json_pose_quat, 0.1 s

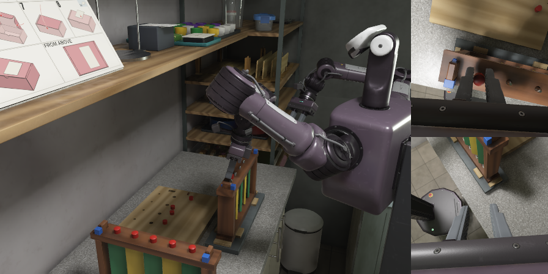R 451 -242 295, 5 61 -79, 100 -8 0, 30. L 414 193 253, 21 14 -97, 54 -84 0, 17. Base. Camera -315 1049 828, 65 -66 -37, -71 -70 0
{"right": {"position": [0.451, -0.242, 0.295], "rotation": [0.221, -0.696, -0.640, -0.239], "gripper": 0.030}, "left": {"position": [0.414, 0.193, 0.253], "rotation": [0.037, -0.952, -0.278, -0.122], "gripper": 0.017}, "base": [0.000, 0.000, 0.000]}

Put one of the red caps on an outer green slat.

{"right": {"position": [0.450, -0.242, 0.295]}, "left": {"position": [0.415, 0.193, 0.249], "gripper": 0.000}}
